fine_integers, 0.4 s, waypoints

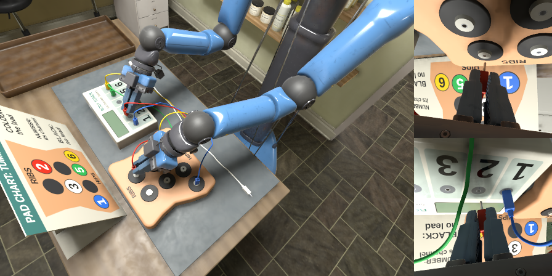R 595 -262 105, 65 11 -75, -19 98 -2, 11. L 709 -78 104, 55 -41 -73, 60 80 1, 11. Base. Camera 834 178 686, -48 -26 -84, -64 76 12
59480,-26159,10470,-2419,24121,672,1053,70925,-7794,10383,7693,22762,-2925,1053,0,0,0

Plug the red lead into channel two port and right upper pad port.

58175,-26360,10366,-2321,24094,787,0,70864,-7742,10245,7656,22783,-3029,0,-10,-1,-1
